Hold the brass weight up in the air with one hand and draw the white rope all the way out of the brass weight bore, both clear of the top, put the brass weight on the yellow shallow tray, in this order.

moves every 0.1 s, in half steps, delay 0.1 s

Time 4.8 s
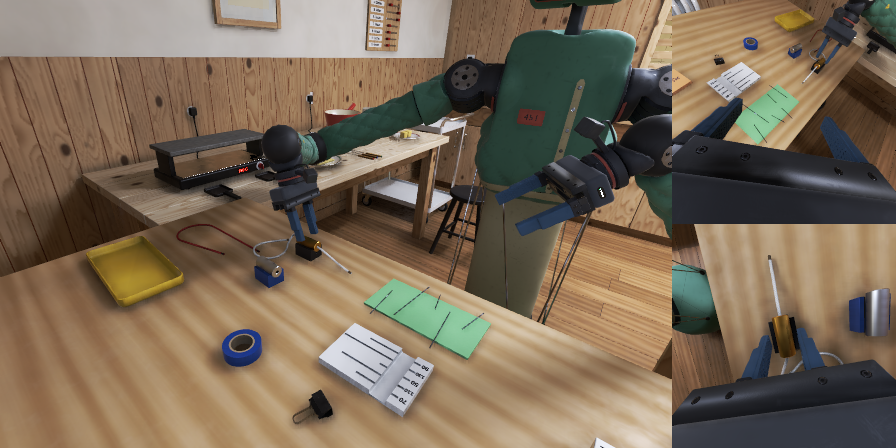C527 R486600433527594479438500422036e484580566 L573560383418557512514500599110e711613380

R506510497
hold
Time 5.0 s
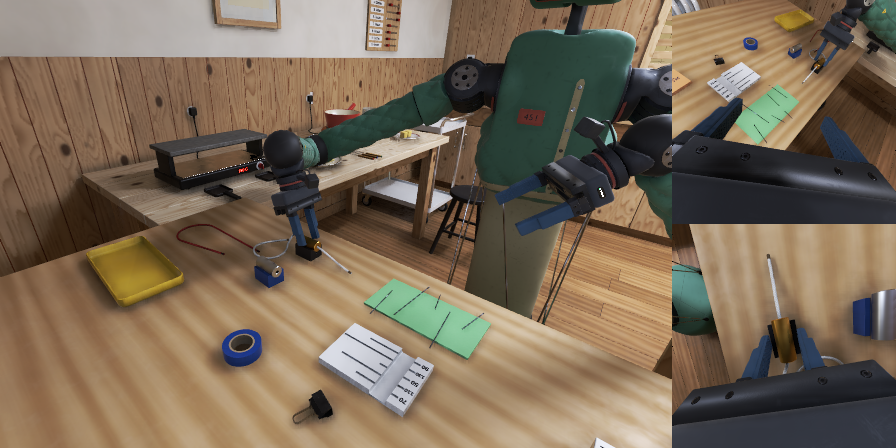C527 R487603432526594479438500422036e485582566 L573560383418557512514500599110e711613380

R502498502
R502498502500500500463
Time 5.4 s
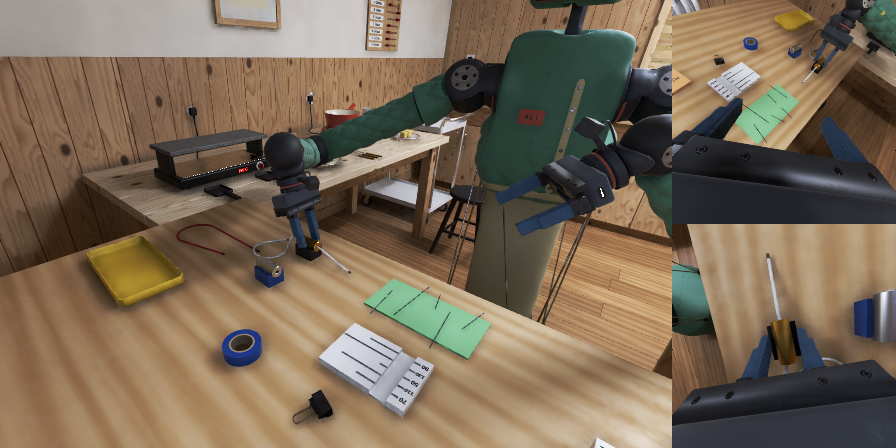C527 R488604432526594479438500422033e485582566 L573560383418557512514500599110e711613380

hold
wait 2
R502484502 L491490505498504498497
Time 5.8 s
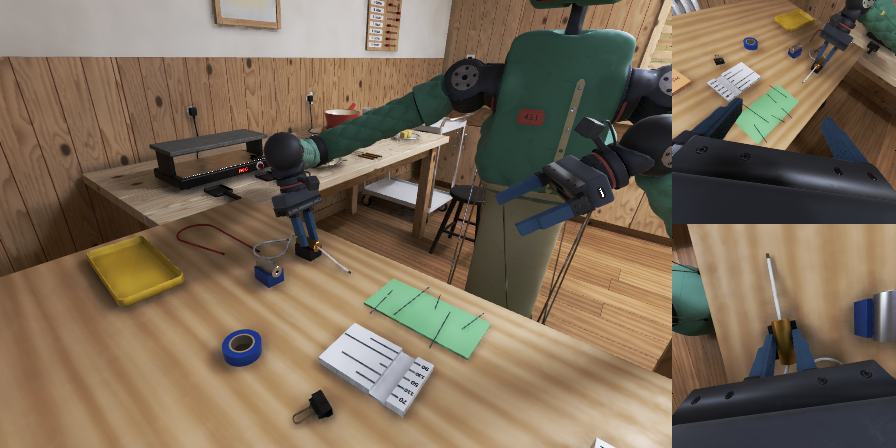C527 R488604432526594479438500422024e485582566 L573560383418557512514500599110e711613380

R502466502 L477484509494510497488
R502446500498502500500 L458474516489516495500
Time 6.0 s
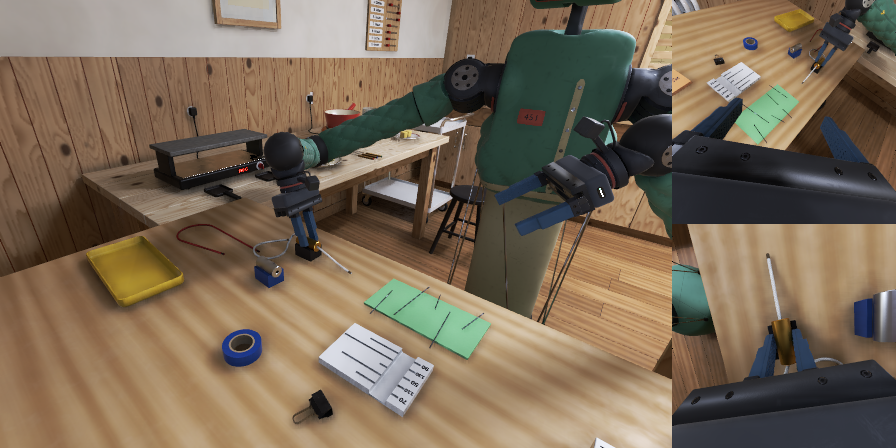C527 R488603432527594479438500422024e485582565 L572560383419557512515500599110e710613380

R504430499498504498500 L440468522487522492486
R508412499498508498500 L427460528485528490500
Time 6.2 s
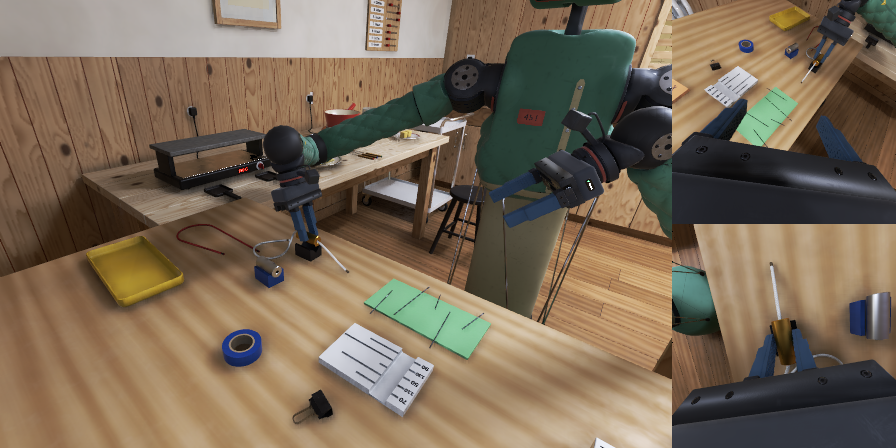C527 R488599432526594478437500422024e484581565 L568558384421559515521503598098e705609377

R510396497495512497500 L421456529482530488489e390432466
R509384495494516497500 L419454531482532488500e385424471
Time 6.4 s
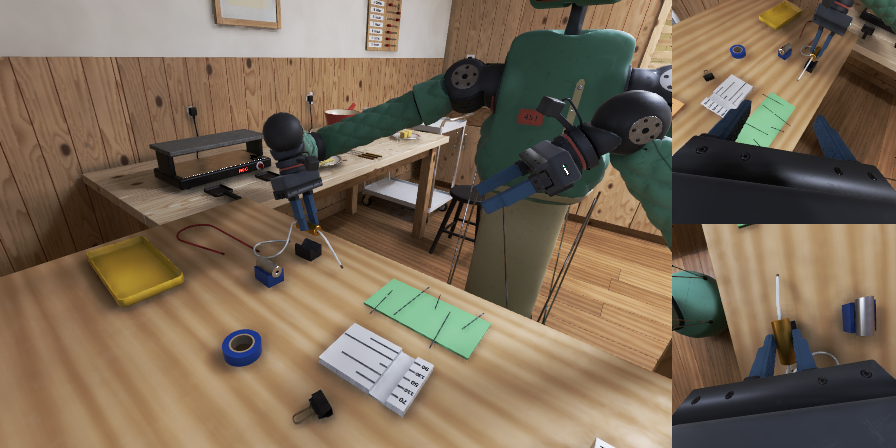C527 R488591432527594477435500424024e483578564 L560554387424563519530508595088e696603373

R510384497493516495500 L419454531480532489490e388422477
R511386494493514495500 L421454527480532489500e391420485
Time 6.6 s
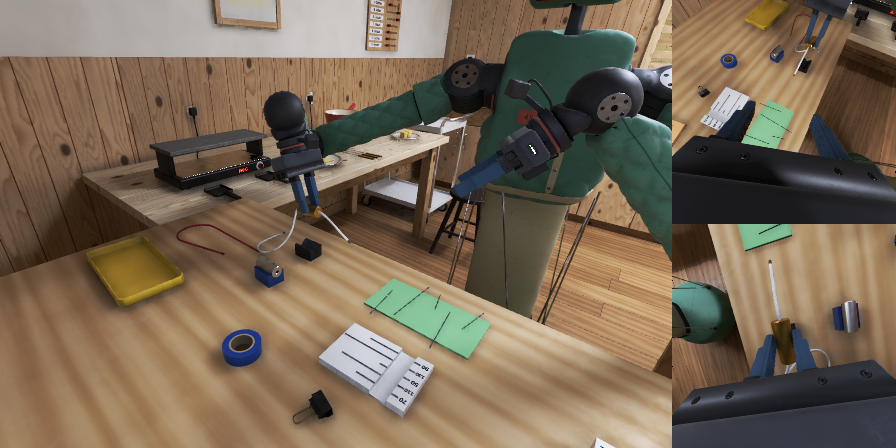C527 R489579431526593474431499428024e482576562 L551550390430567523541512590077e684595370

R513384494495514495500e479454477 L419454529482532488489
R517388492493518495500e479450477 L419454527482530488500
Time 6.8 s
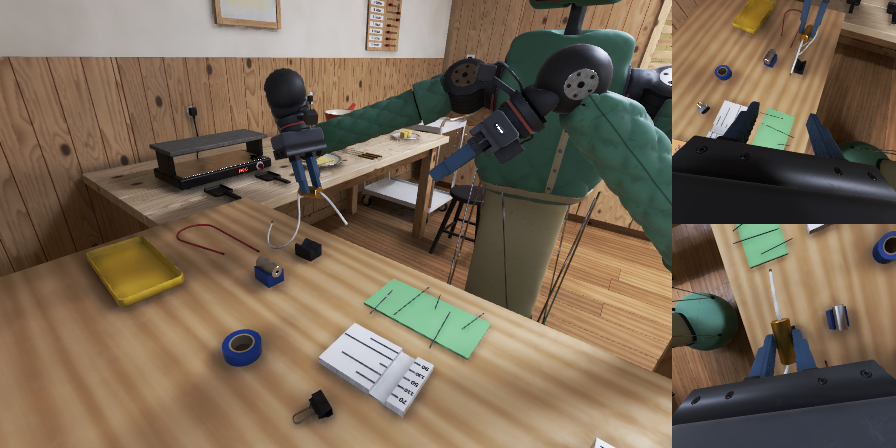C527 R489568430527592470427499431024e480573560 L543545393436572526552516584067e673587368

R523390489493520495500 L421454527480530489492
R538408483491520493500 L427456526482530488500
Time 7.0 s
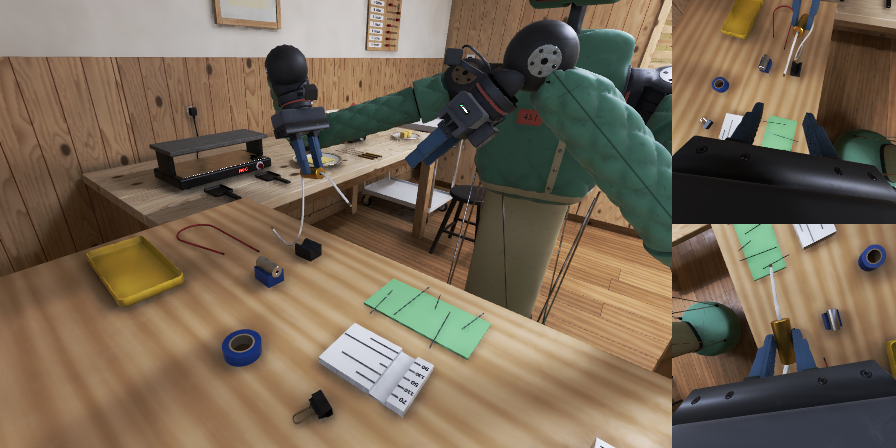C527 R491557429526591467423499436024e478567558 L534541396442577528562518576056e662578367

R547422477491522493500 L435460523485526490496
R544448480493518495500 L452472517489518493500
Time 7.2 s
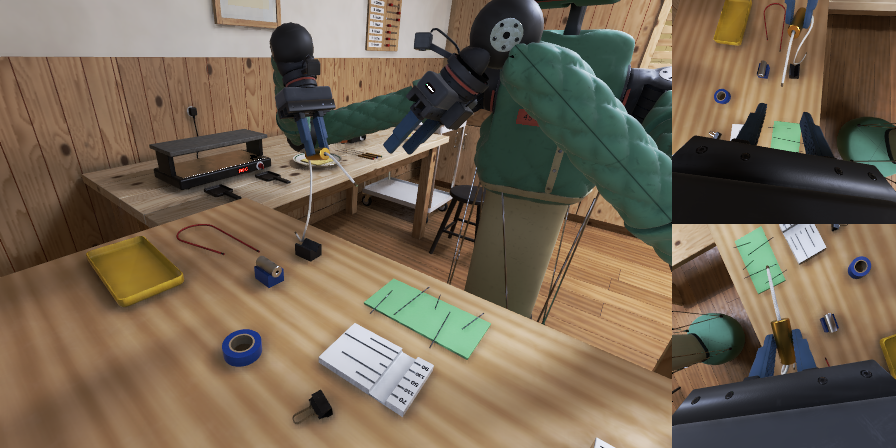C527 R494547428526589462419499442024e477565554 L525537398449581529571520567048e653568367

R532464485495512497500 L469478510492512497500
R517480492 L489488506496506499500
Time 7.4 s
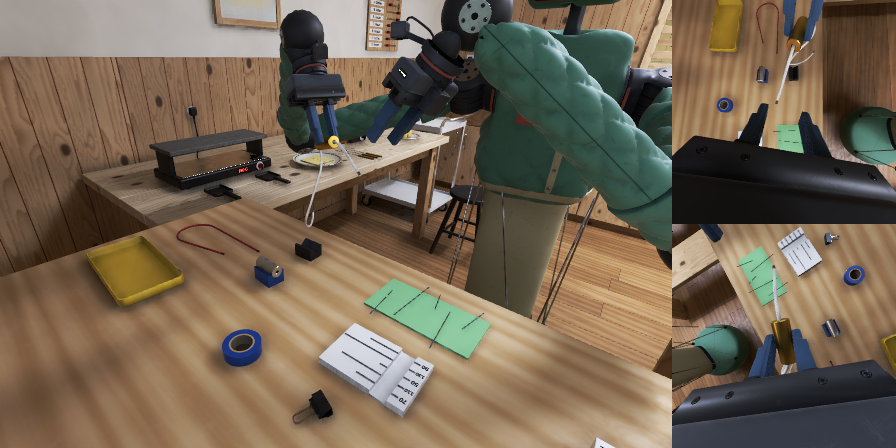C527 R498542425525588458415499448024e476564551 L519534400454584529576521561044e646561368

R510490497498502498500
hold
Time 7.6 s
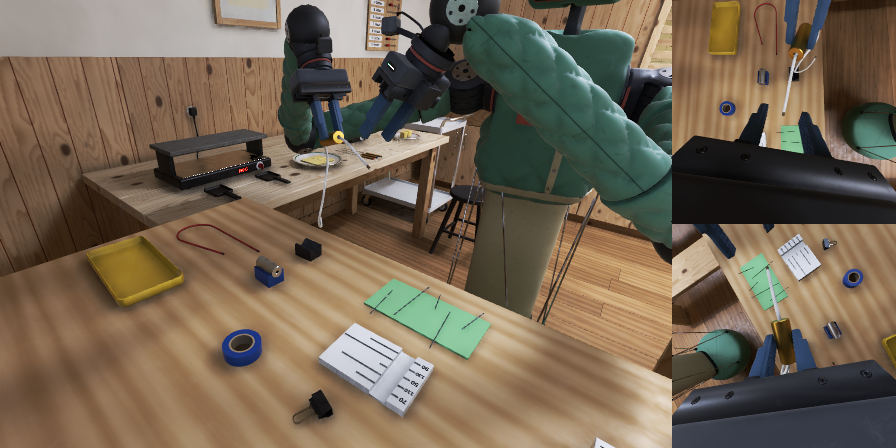C527 R500540424524587457413500450024e476564549 L518533401455585529578521559044e644559369

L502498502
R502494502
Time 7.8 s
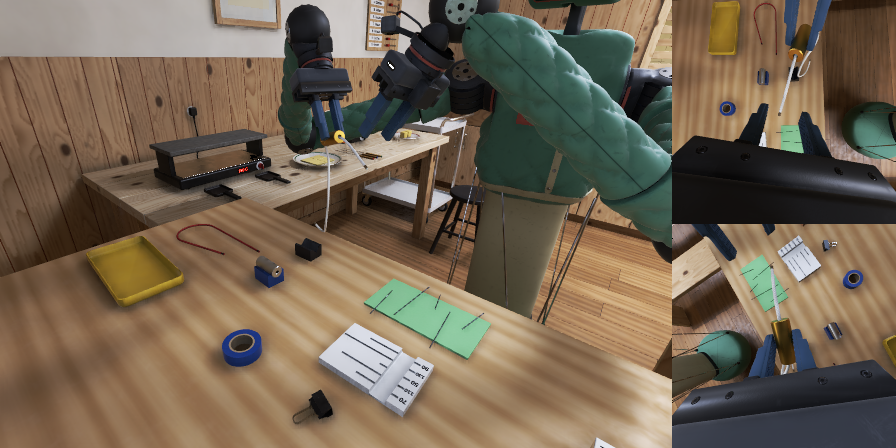C527 R500540424525587457413500450024e476565550 L518533401455585529578521559044e644559369

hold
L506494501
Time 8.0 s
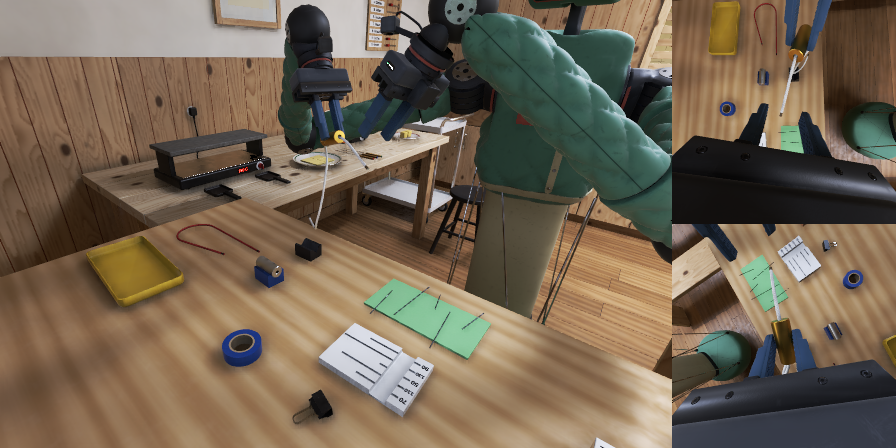C527 R500540424525587457413500450024e476565550 L517533401455585529578521559044e644559369

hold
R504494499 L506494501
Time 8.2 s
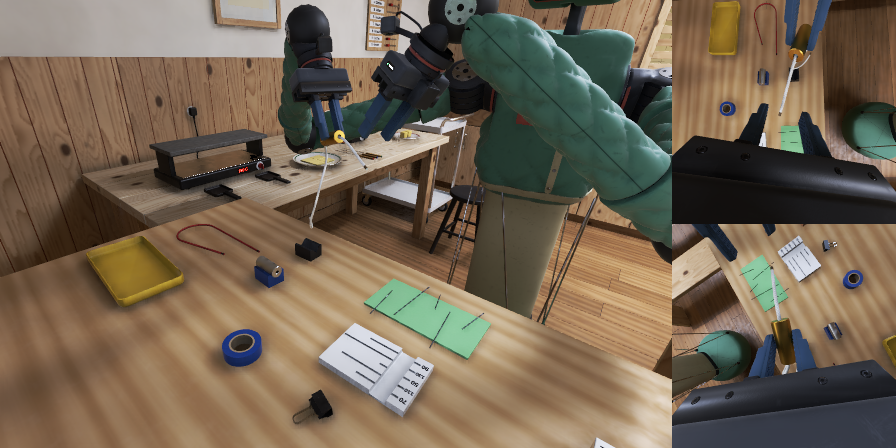C527 R500540424525587457413500450024e476565550 L518533401455585529578521559044e644559369

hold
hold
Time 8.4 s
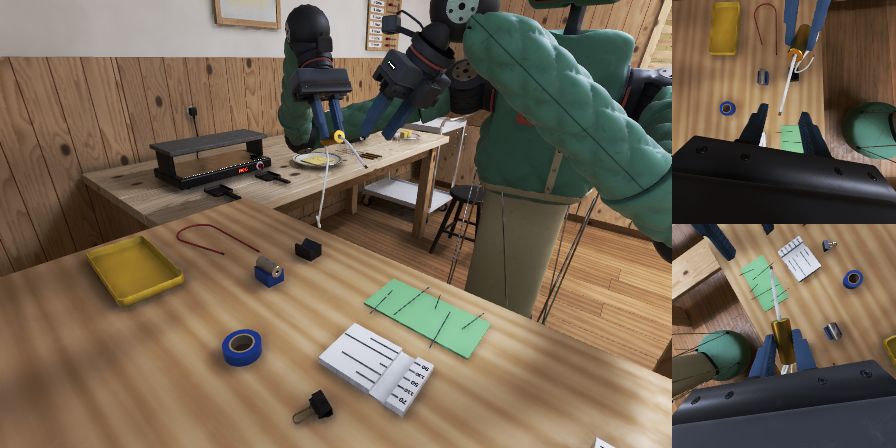C527 R500540424525587457413500450024e476565549 L518533401455585529578521559044e644559369

hold
hold
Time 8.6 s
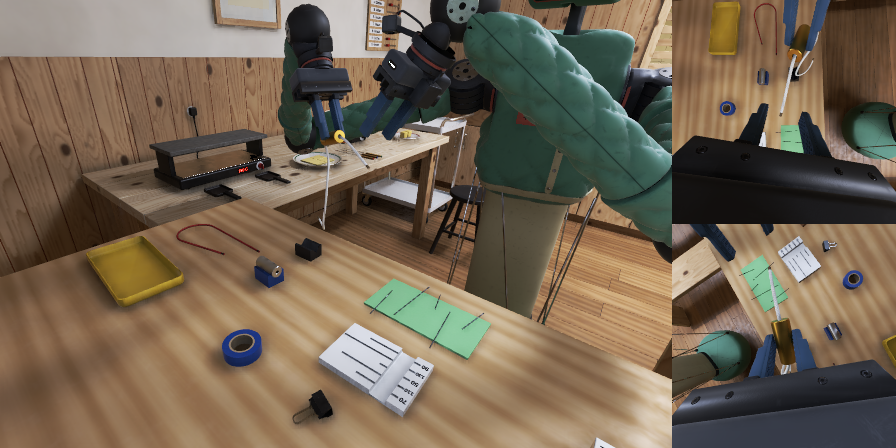C527 R500540424525587457413500450024e476565549 L518533401455585529578521559044e644559369

hold
hold
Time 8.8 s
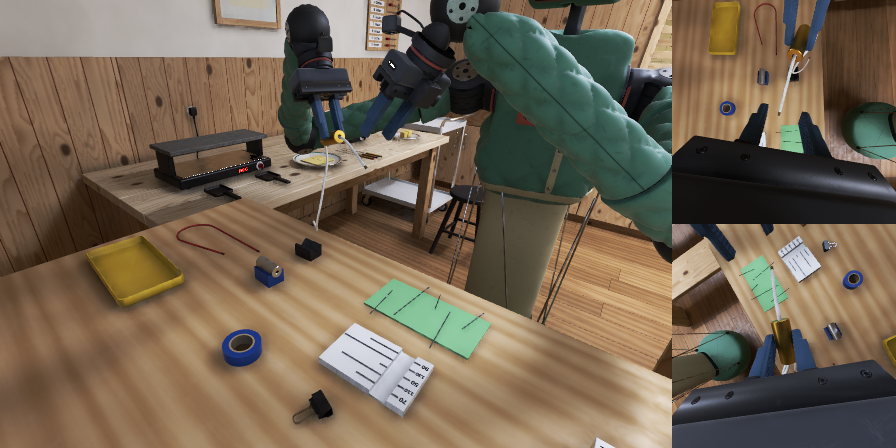C527 R500540424525587457413500450024e476565549 L518533401455585529578521559044e644559369

hold
hold
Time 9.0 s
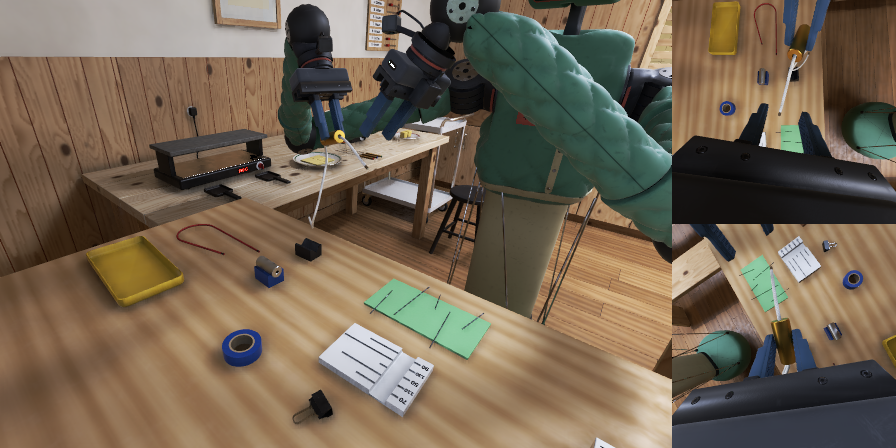C527 R500540424525587457413500450024e476565549 L518533401455585529578521559044e644559369

hold
hold
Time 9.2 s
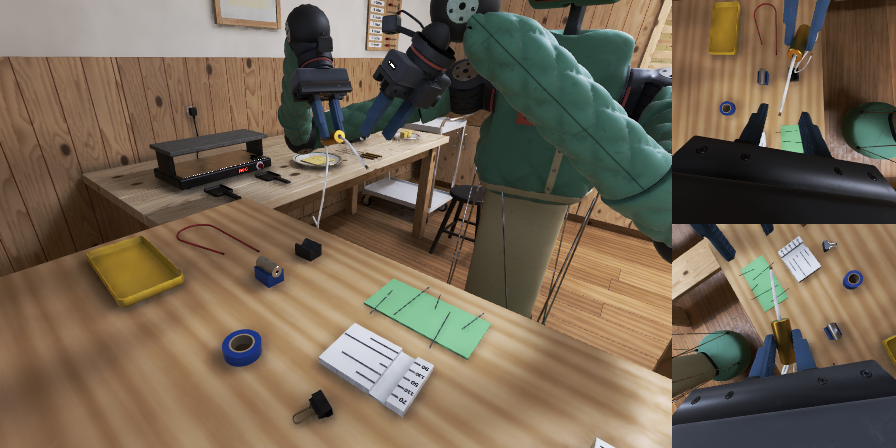C527 R500540424525587457413500450024e476565549 L518533401455585529578521559044e644559369

hold
hold
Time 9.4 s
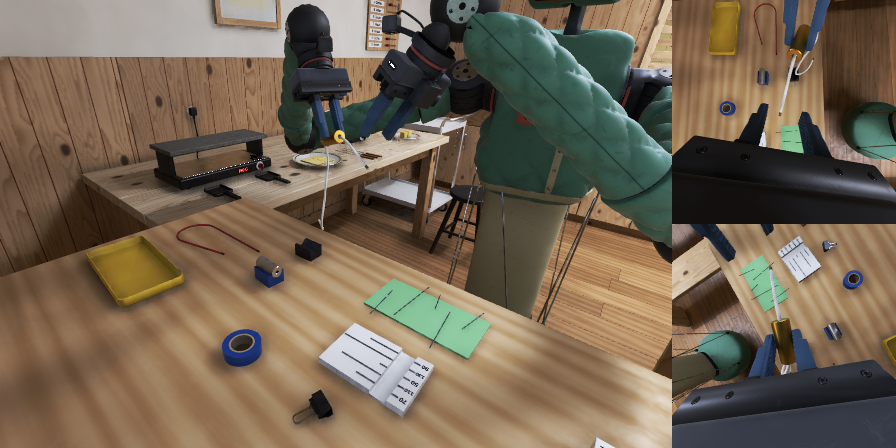C527 R500540424525587457413500450024e476565549 L518533401455585529578521559044e644559369

hold
hold
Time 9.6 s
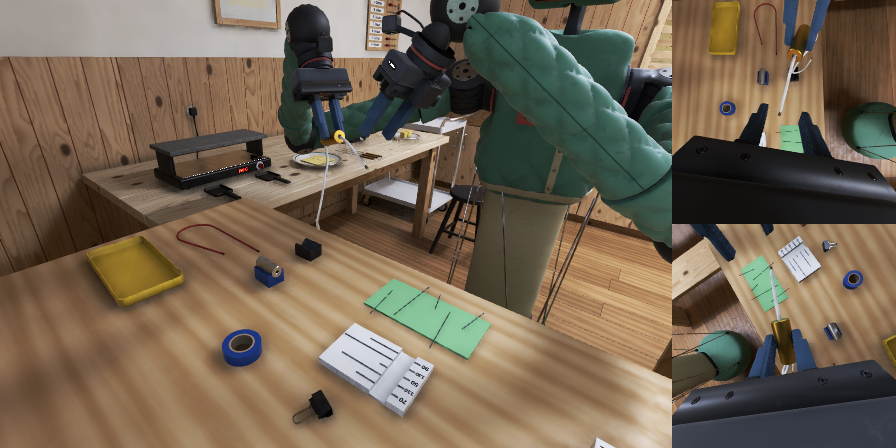C527 R500540424525587457413500450024e476565549 L518533401455585529578521559044e644559369

hold
hold
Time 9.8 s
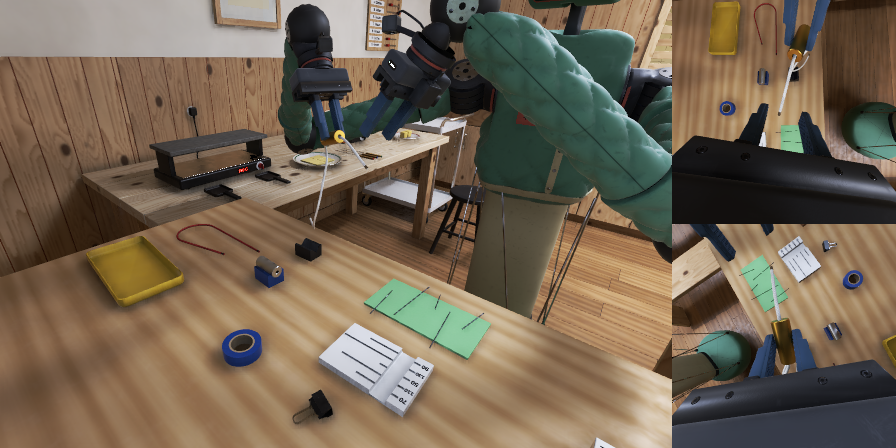C527 R500540424525587457413500450024e476565549 L518533401455585529578521559044e644559369

hold
hold
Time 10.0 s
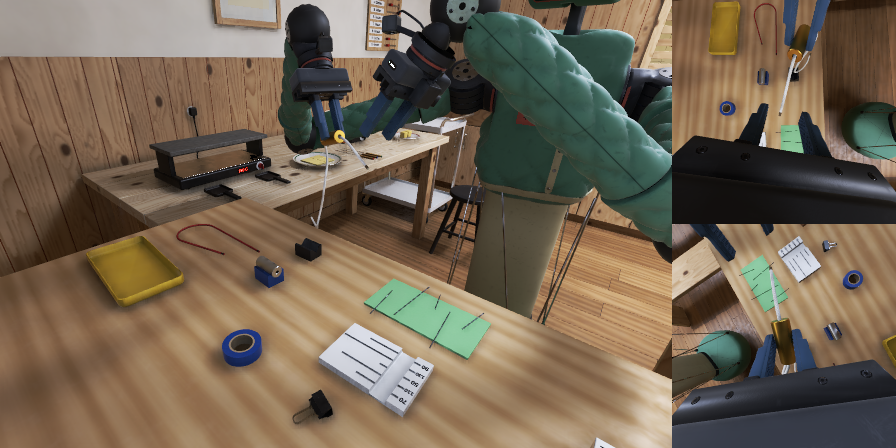C527 R500540424525587457413500450024e476565549 L518533401455585529578521559044e644559369

hold
hold
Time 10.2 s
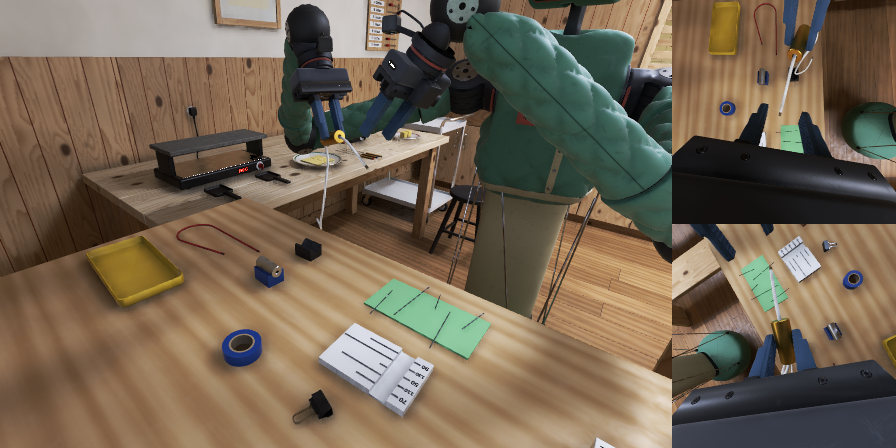C527 R500540424525587457413500450024e476565549 L518533401455585529578521559044e644559369

hold
hold
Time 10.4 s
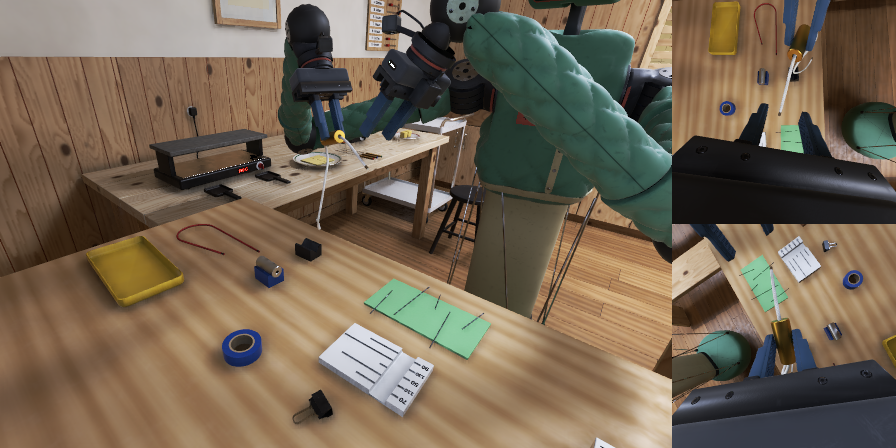C527 R500540424525587457413500450024e476565549 L518533401455585529578521559044e644559369

hold
hold
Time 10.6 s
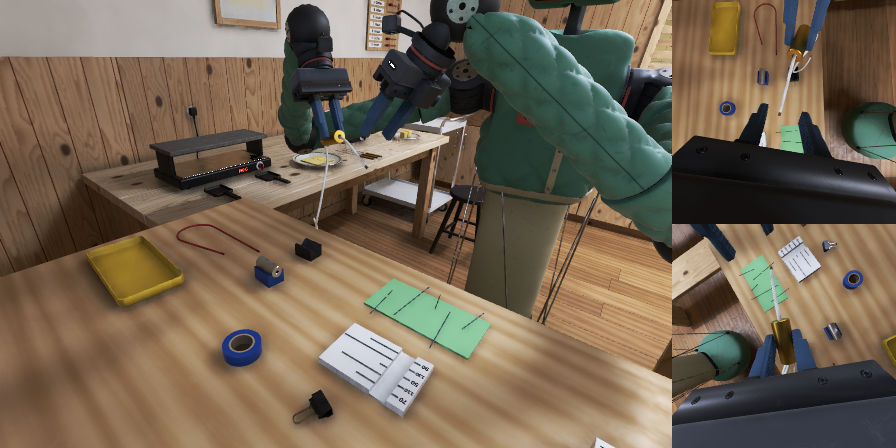C527 R500540424525587457413500450024e476565549 L518533401455585529578521559044e644559369

hold
L497504506496500499494
L489512512491500495485
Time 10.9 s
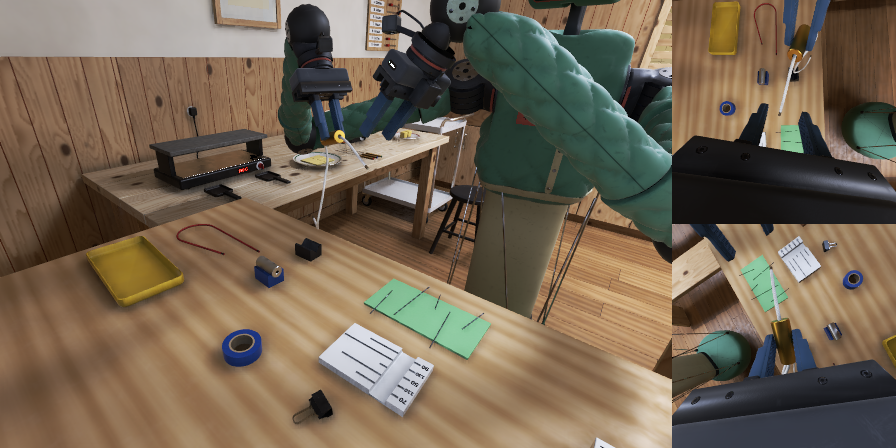C527 R500540424525587457413500450024e476565549 L518533401455585529578521559044e644559369

L482522517487498492500e470492516
R502496502 L478530517487498492500e470496518
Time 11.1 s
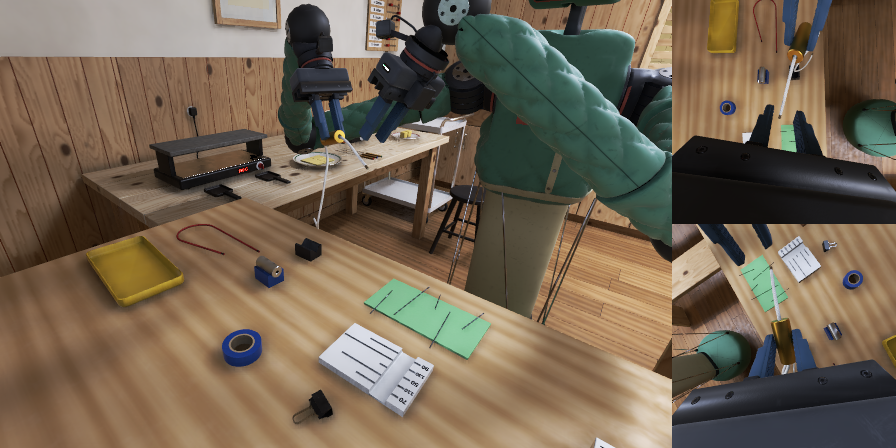C527 R500540424525587457413500450024e476565549 L516535402457587525578522558029e643558369

L478536517491498495500
L482538513
